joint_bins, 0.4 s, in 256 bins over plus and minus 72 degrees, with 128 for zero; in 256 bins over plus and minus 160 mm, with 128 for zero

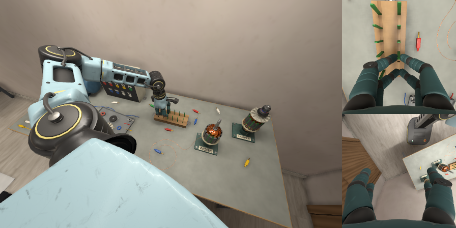R joints 24 143 4 92 -34 115 95, 273 -387 589, 0 0 -100, 0 100 0, 112, tips 19 -66 131, 19 66 131, -19 66 131, -19 -66 131. L joints 90 81 -118 111 -96 58 -125, 393 361 77, 5 -11 -99, -91 -42 0, 2, tips 19 8 131, 19 -10 131, -19 -5 130, -19 7 130. Torso joints 780. Base. Head 42 54. Camera 106 50 650, 43 39 -81, 67 -74 0

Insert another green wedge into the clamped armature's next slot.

128 128 128 128 128 128 128 255 128 128 128 128 128 128 128 128 128 128 128 128 134 130 136 146 126 143 154 0 128 128 128 128 128 128 128 128 128 128 128 128 128 128 128 128 128 128
